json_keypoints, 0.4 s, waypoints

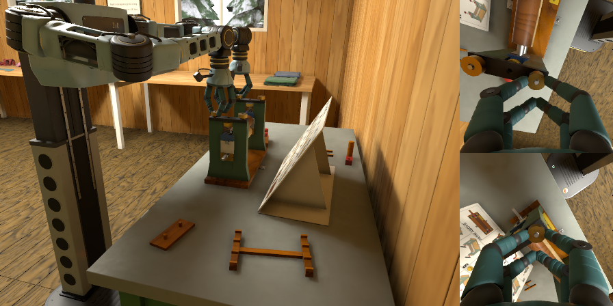R 462 66 242, 0 0 -100, -82 57 0, 19, tips 18 -17 130, 19 18 131, -19 4 126, -19 -6 126. L 445 368 241, 0 0 -100, -97 -25 0, 19, tips 19 18 130, 19 -18 131, -19 -5 127, -19 5 127. Base. Camera 778 -890 481, -26 90 -36, 96 28 1
{"right": {"points": [462.5, 65.3, 361.7, 478.5, 54.5, 241.7, 446.3, 76.8, 241.8], "thumb": [17.7, -17.4, 130.1], "index": [18.6, 18.0, 130.9], "middle": [-18.6, 4.4, 126.2], "ring": [-18.6, -5.7, 126.4]}, "left": {"points": [445.5, 368.5, 361.3, 426.1, 363.5, 241.3, 464.2, 373.4, 241.2], "thumb": [19.3, 17.6, 130.3], "index": [18.6, -18.0, 130.7], "middle": [-18.6, -5.1, 126.9], "ring": [-18.6, 5.2, 127.0]}, "base": [0.0, 0.0, 0.000]}

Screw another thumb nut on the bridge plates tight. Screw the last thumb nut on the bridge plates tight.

{"right": {"points": [462.1, 65.7, 361.9, 472.1, 58.9, 241.9, 452.0, 73.1, 241.9], "thumb": [18.7, -5.5, 126.2], "index": [17.6, -2.1, 123.0], "middle": [-18.6, -6.6, 120.2], "ring": [-18.6, 5.3, 120.4]}, "left": {"points": [447.4, 369.9, 362.1, 434.8, 368.0, 242.2, 459.4, 371.7, 242.1], "thumb": [18.5, 6.7, 126.4], "index": [19.6, -1.0, 123.7], "middle": [-18.6, 4.9, 121.9], "ring": [-18.6, -4.8, 122.0]}, "base": [0.2, 0.1, 0.000]}
